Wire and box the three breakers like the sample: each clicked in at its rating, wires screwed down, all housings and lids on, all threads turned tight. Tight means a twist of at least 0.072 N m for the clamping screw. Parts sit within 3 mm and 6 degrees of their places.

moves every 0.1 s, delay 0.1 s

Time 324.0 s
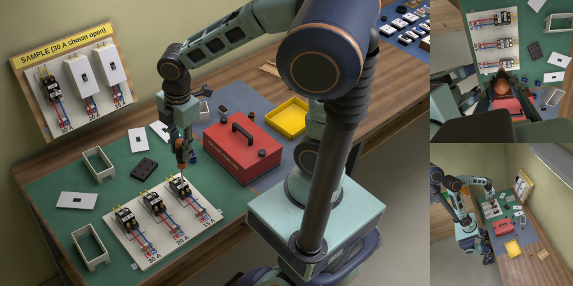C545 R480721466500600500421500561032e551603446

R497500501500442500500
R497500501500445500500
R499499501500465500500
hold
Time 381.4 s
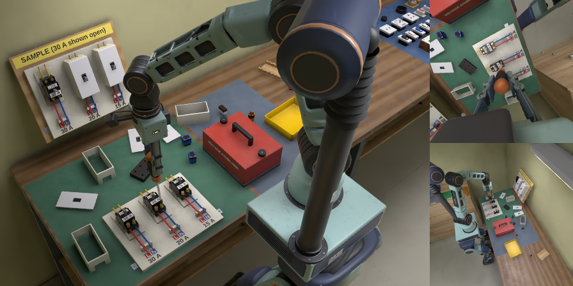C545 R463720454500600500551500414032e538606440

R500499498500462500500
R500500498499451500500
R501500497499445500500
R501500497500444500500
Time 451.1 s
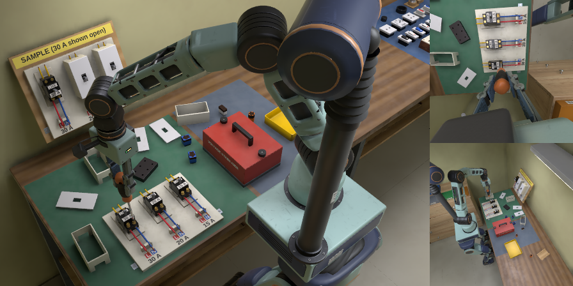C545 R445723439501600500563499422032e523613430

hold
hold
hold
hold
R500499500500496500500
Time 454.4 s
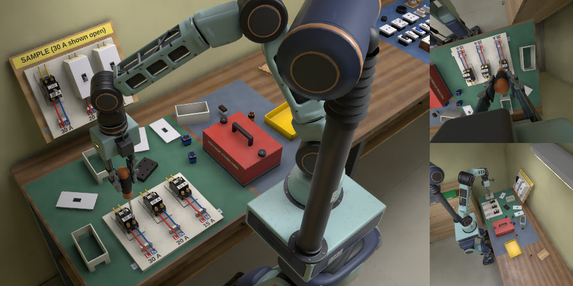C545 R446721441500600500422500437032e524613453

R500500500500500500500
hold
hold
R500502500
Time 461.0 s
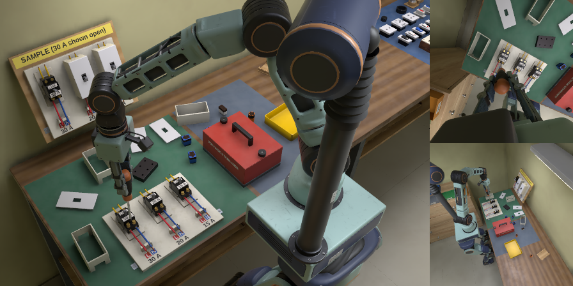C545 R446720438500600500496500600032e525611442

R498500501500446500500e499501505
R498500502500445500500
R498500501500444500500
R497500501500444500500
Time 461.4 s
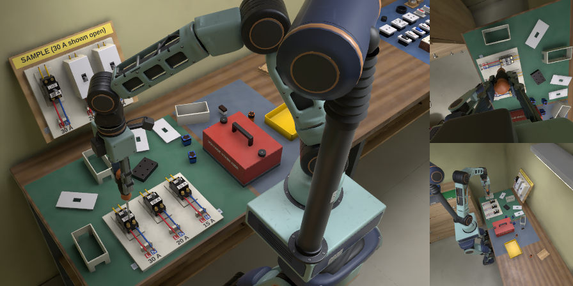C545 R446720439500600500432500573032e525611444

R496500500500445500500
R496500500500445500500
R496500500500445500500
R496500499499444500500
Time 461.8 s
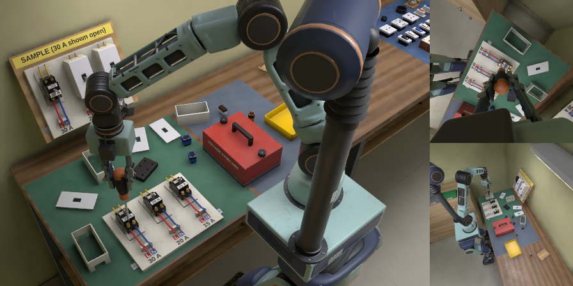C545 R444720439500600500401500489032e523613449

R496500498499445500500
R496500498500444500500
R497500497500448500500
R498500498500469500500e498502503
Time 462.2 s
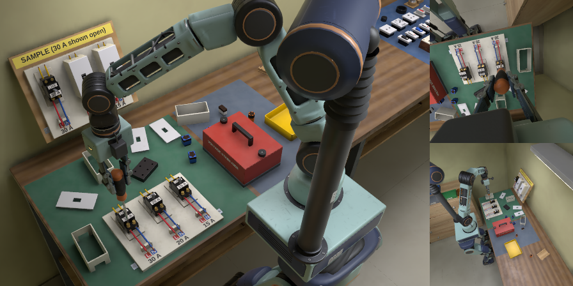C545 R442720438500600500441500419032e521615454

R500500500500488500500
hold
hold
hold
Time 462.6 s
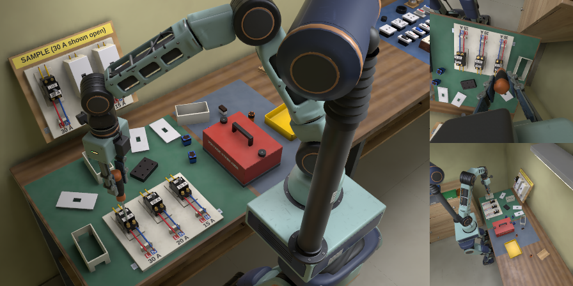C545 R442720438500600500458500409032e521615454

R500503499
R500505499
R500506499500503500500
R500505500500508500500
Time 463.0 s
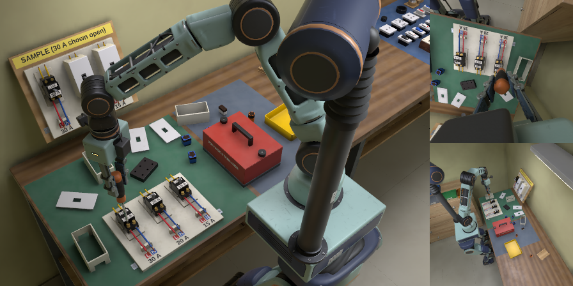C545 R442721438500600500457500410032e521615454

R501504501500524500500
R502504501500540500500
R503504501500550500500
R503504501500553500500
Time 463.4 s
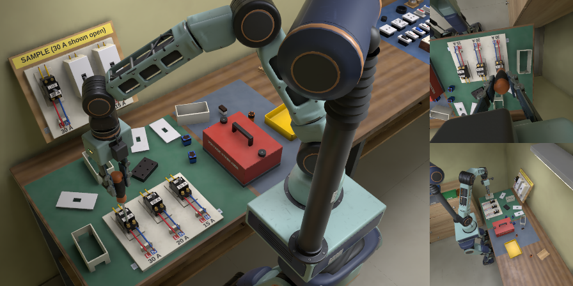C545 R443722438500600500418500443032e521614451

R503504500500556500500
R503504499500556500500
R503504499500555500500
R502503499499555500500
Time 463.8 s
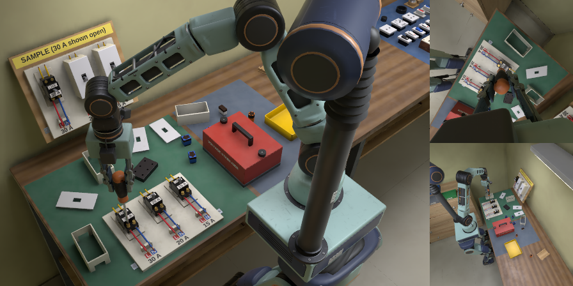C545 R444722438499600501402499521032e522613446

R502503498499556500500
R502503497500555500500
R501503497500555500500
R501503497499556500500e499500487
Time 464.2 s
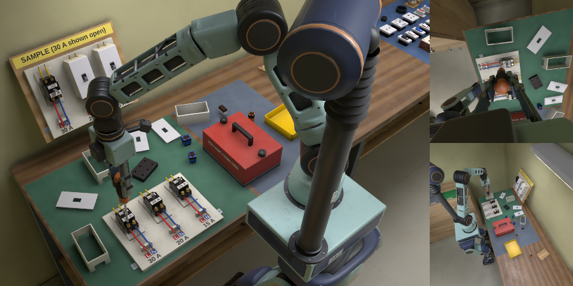C545 R445722437499600501441499580032e523612443

R500503497499555500500
R500503497500556500500
R499503497499556500500
R498503498499555500500
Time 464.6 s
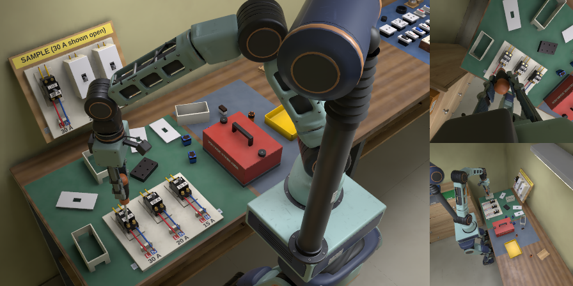C545 R445722436500600501528500596032e523612437

R498503497499555500500
R498503497500555500500
R498503498500555500500
R497503499499555500500
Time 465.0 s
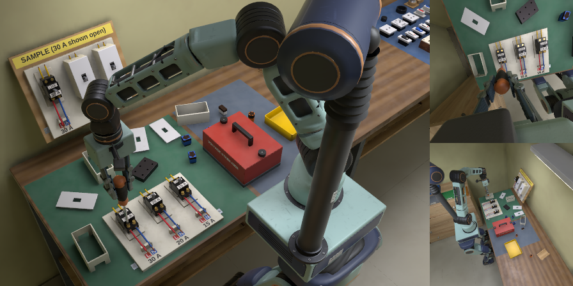C545 R444722435500600501589500545032e522613433

R497503500499556501500
R497503500500555501500
R497503500500555500500
R497503501500556500500e497504486
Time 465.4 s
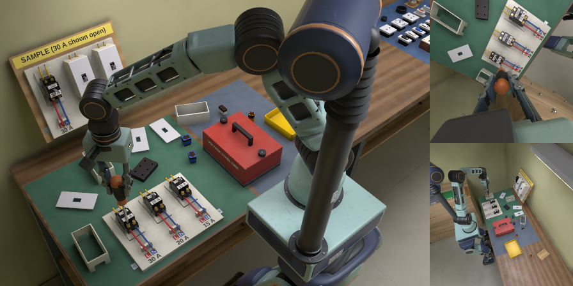C545 R443722436500600500597500476032e522613431

R498503502500556501500
R499503501500551501500
R499503501500533500500
hold
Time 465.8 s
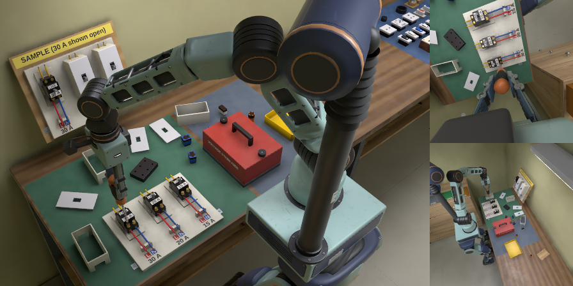C545 R442722436500600500554500416032e521615426

R500503500500502500500
hold
hold
hold
R500500499500496500500
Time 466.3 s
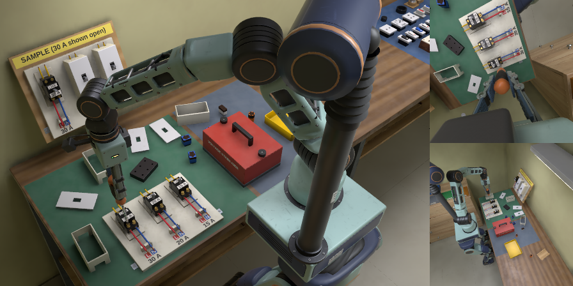C545 R442722436500600500550500413032e521615425

R500497499500489500500
R501495499500475500500
R501496499499462500500
R502499498499451500500
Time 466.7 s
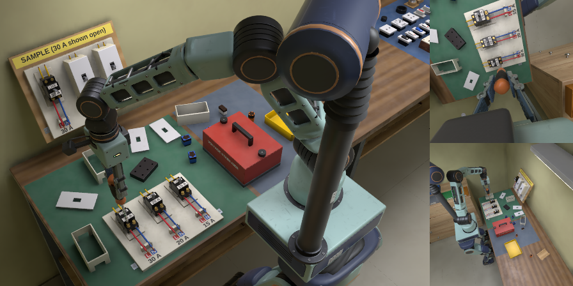C545 R442721436500600500571500430032e522614427

R502500498500444500500
R503499499500442500500
R503499500500442500500
R502500500499442500500
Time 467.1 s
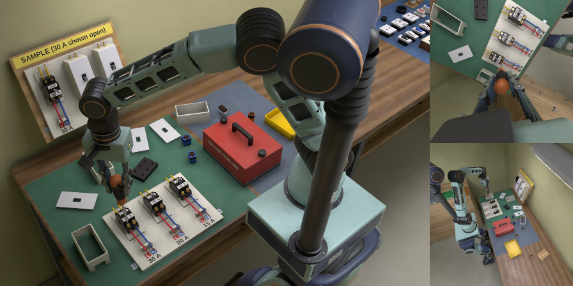C545 R443721435500600500600500495032e522613431

R503500500499441499500
R503500501500442499500
R502500502500441500500
R502500503500442500500e501499507
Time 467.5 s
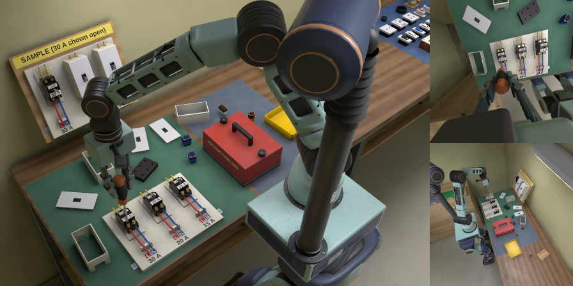C545 R444721436500600500568500573032e523612436

R501500503500441500500
R500500502500441500500
R500500503500440500500
R500500503500441500500
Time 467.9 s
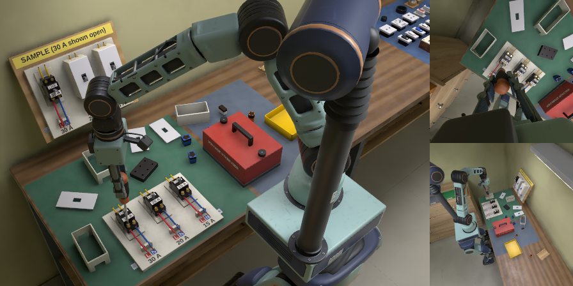C545 R445721437500600500476500597032e524612441

R499500503499441500500
R498500502500441499500
R497500502500441500500
R497500501500441500500
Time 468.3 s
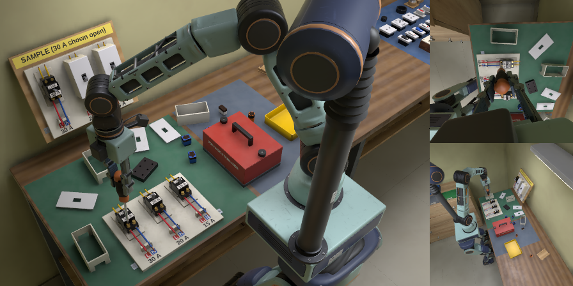C545 R444721438500600500415500553032e523612444

R498500501500442500500e498502508
R498500500500441500500
R497500499500445500500
R498500500500465500500
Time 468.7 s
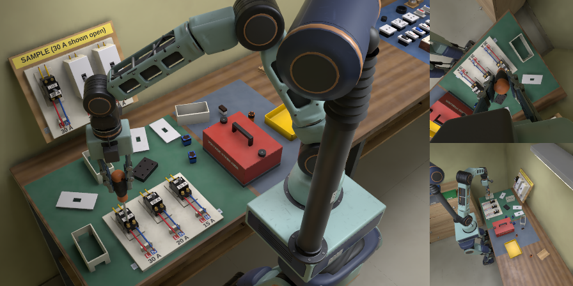C545 R443721438500600500409500458032e522614450

hold
R500499500500498500500
hold
hold
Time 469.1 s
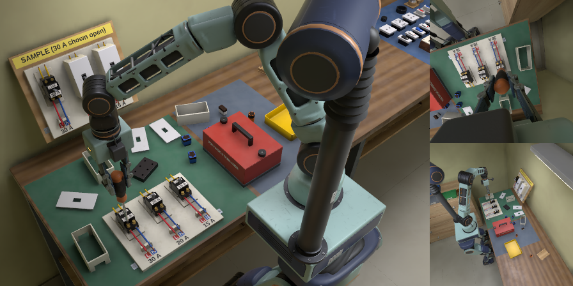C545 R443721438500600500420500440032e521614450

hold
R500501500
R500502500
R500504500500503500500
R500504500500508500500
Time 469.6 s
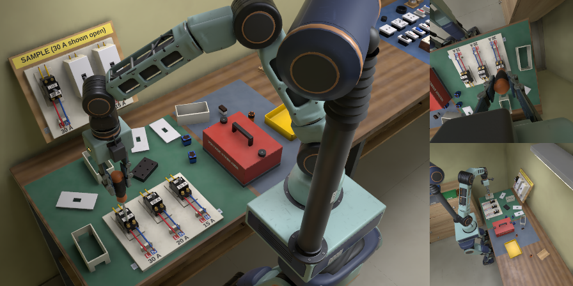C545 R443722438500600500419500442032e521614450

R501503501500523500500
R502502500500540500500
R503502500500552500500
R503502499500557500500
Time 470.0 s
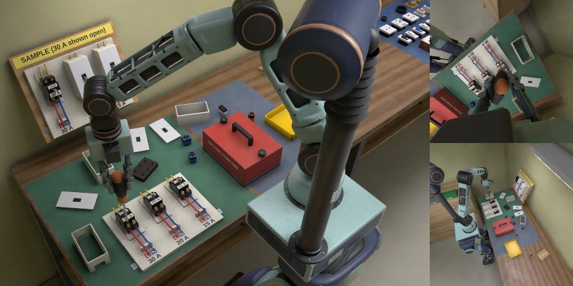C545 R443722438500600500400500490032e522613448

R503502499500559500500
R503502498500560500500
R502502497500559500500e501498486
R502502497500559500500
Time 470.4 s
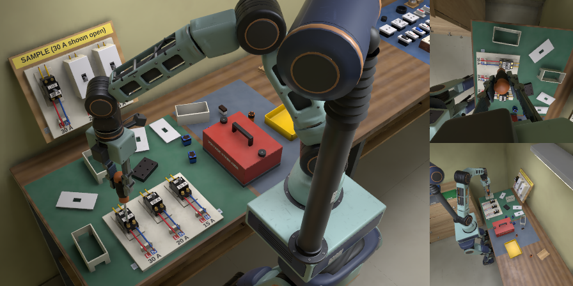C545 R444722438500600500429500571032e523612443

R501502497500559500500
R501502497500559500500
R500502497500560500500
R499502497500559500500
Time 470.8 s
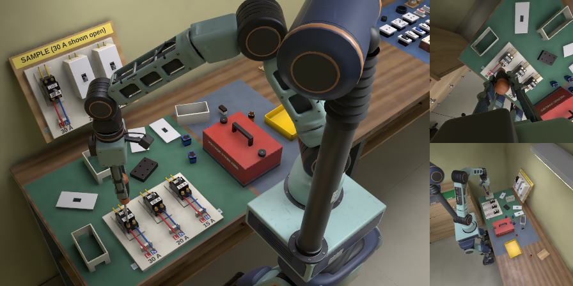C545 R445722437500600501509499600032e523612438

R498502497500559500500
R498502497500560500500
R498502498500560501500
R498502499500560501500
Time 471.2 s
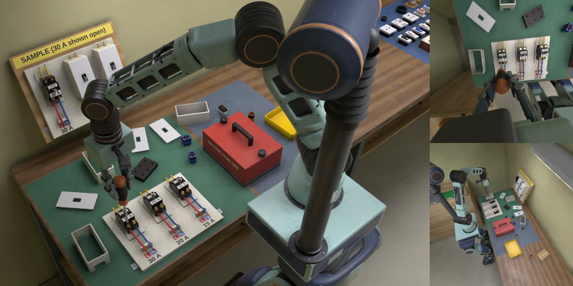C545 R444722436500600501582499557032e522613434

R497502500500560501500e498503486
R497502500500560500500
R497502500500559500500
R497502501500560501500
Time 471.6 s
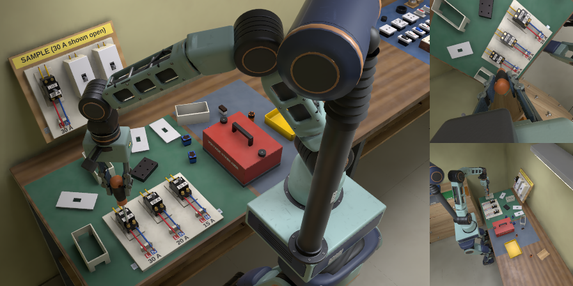C545 R443722436500600500596500472032e521614429

R498502502500559501500
R498502502500555500500
R499502501500535500500
R500502500501513500500
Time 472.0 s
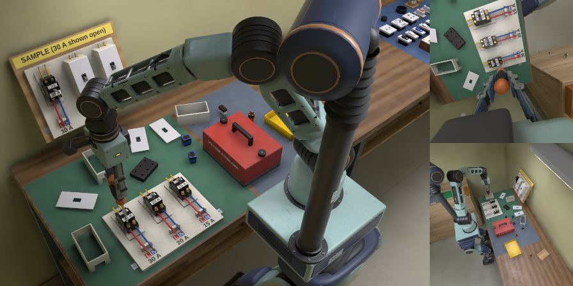C545 R442722437500600500554500416032e520615425

hold
hold
hold
R500499500500496500500
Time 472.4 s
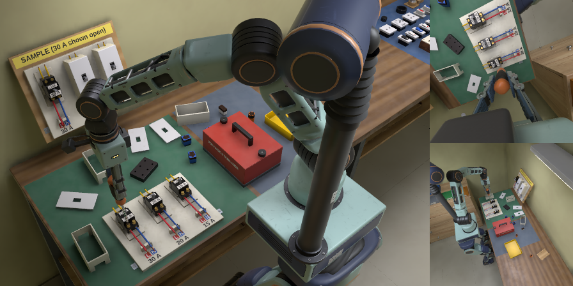C545 R442722436500600500552500414032e520615424

R500496499500489500500
R501495498500475500500
R502497498499461500500
R502499499499451500500
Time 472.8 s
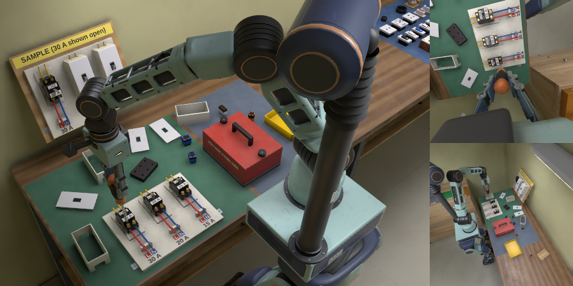C545 R442721436500600500573500431032e521614426

R502499499500445500500
R503499498500442500500
R503500499499441500500e502498508
R503500501499441500500
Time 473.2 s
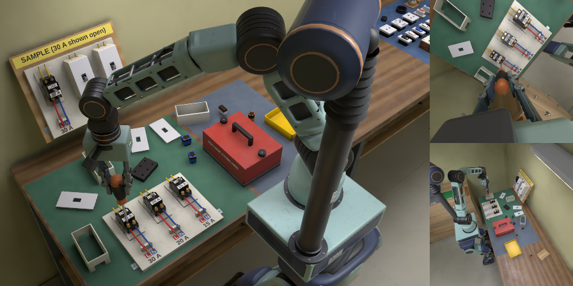C545 R443721435500600500598500518032e523613431

R503500500500441500500
R503500501500441500500
R502500502500442499500
R502500503500442499500
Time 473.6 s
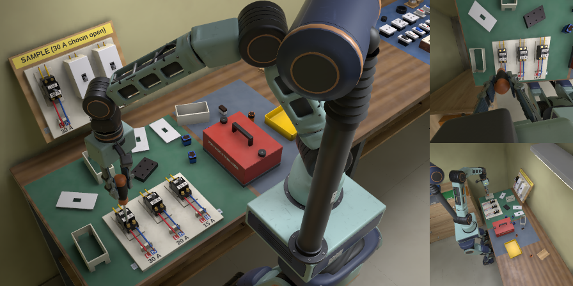C545 R445721436500600500549500587032e523612436

R501500503500441500500
R501500503499441500500
R500500503500441500500
R499500503500440500500
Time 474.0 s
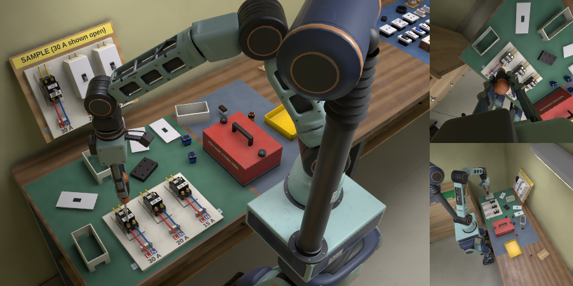C545 R445721437500600500474500596032e524612439

R499500502500442500500
R498500503500442500500
R497500502500441500500e497501507
R497500501500441500500
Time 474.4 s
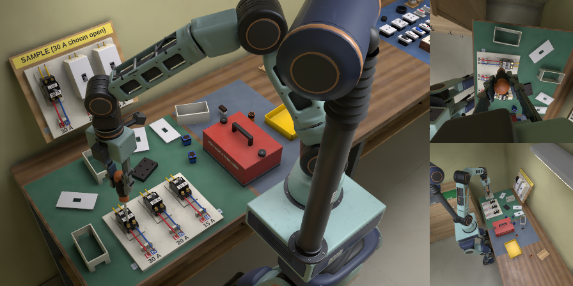C545 R444721438500600500405500531032e523612445

R497500500500441500500
R497500500500441500500
R498500500500445500500
R499500500500465500500
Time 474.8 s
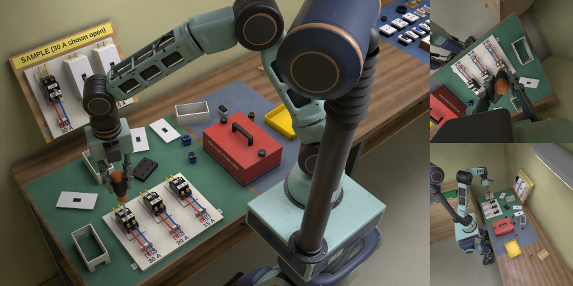C545 R443721438500600500415500448032e522613449

hold
hold
R500499500500500500500
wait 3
R500501500
R500502500
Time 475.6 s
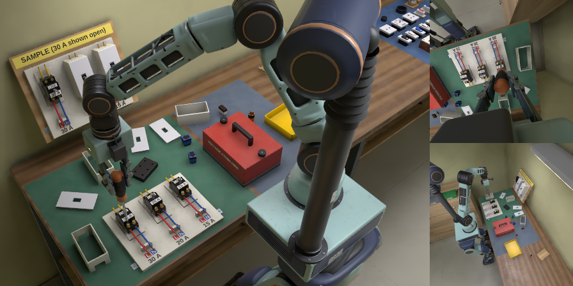C545 R443721438500600500421500439032e522613450

R500504500500503500500
R500504500500508500500
R501503500500523500500
R502502500500540500500
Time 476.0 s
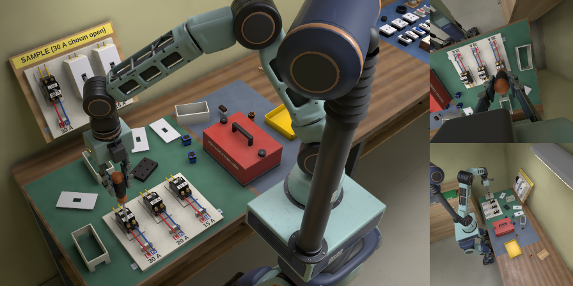C545 R443722438500600500415500447032e521614449

R503502500500552500500
R503502499500556500500
R503502498500559500500
R503502498500559500500
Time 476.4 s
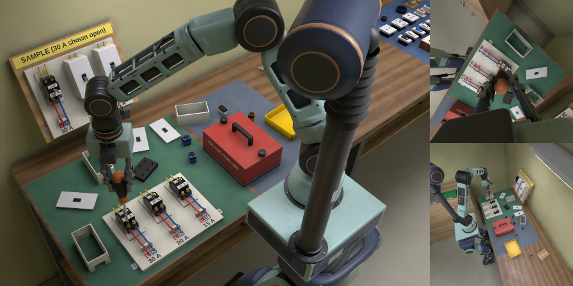C545 R444722438500600500400500510032e522613446

R502502497500559500500e501499486
R502502497499560500500
R501502496500559500500
R501502496500560500500
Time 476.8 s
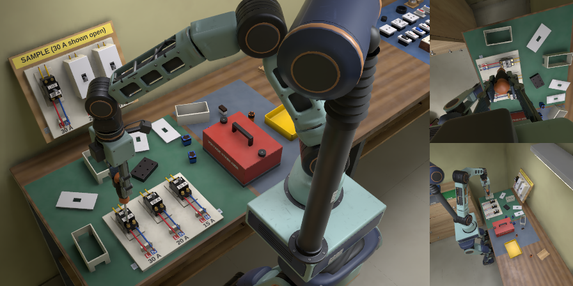C545 R445722437500600500454499589032e523612440

R500502496499559500500
R499502497499559500500
R498502497499560500500
R498502497500559500500
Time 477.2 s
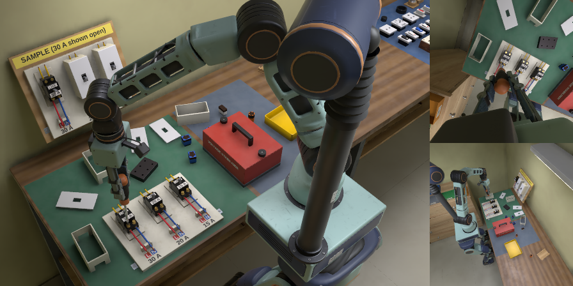C545 R445722436500600500529500596032e523612437

R498502497500559500500
R498502498500560501500e499502486
R497502499500560501500
R497502499500559501500
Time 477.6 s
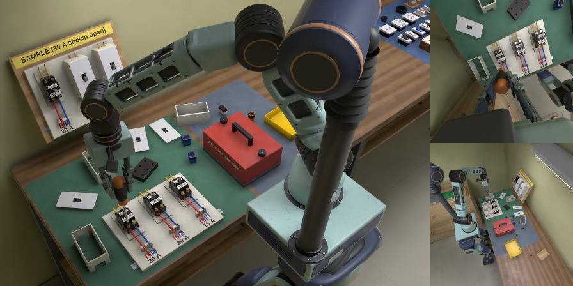C545 R444722436500600500596500528032e522613430

R497502500500559500500
R497502501500559501500
R498502501500560501500
R498502501500555501500
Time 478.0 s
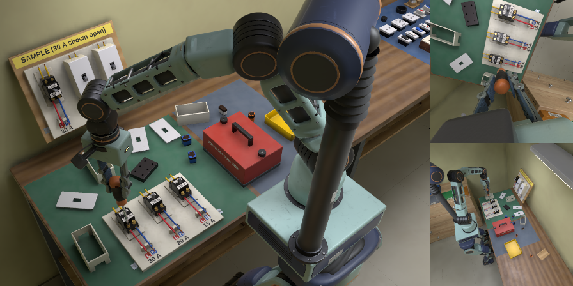C545 R442722436500600500583500444032e521615426

R498502501500535500500
R499502500500513500500
hold
hold
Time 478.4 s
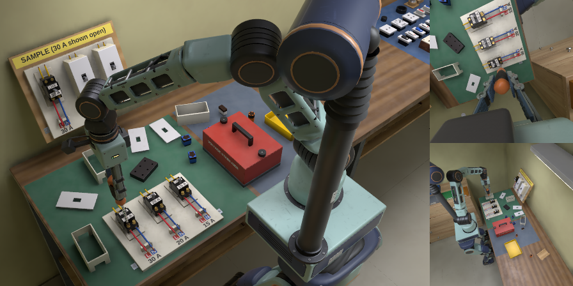C545 R442722436500600500553500415032e520615424

hold
R500499499500496500500
R501496499500489500500
R501495499499475500500
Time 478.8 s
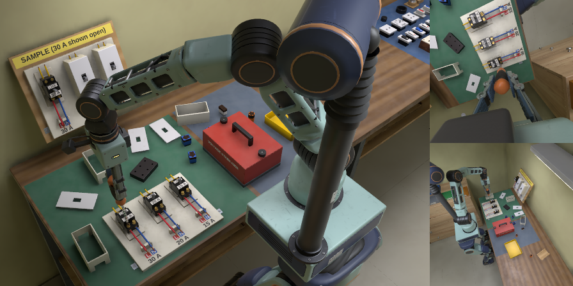C545 R442722436500600500555500416032e520615424

R502496499499461500500
R502499498500451500500
R502500498500445500500e503497507
R503500499500442500500
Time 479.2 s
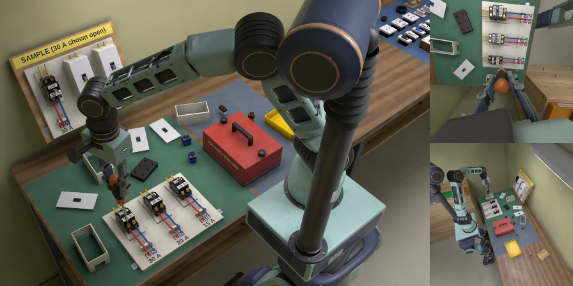C545 R443721436500600500590500455032e522614428

R503500500499442500500
R503500500499442499500
R503499501500442500500
R503499501500441500500
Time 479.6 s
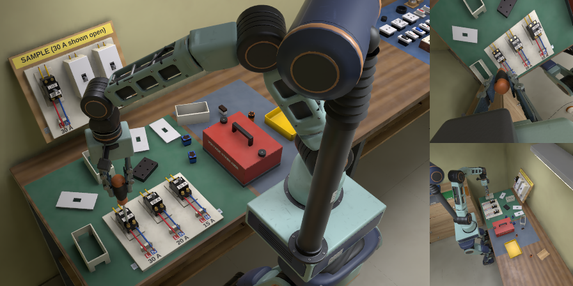C545 R444721435500600500586500550032e523612433

R503500502500441500500
R501501503500442499500
R501500503500441499500
R500500502499441500500
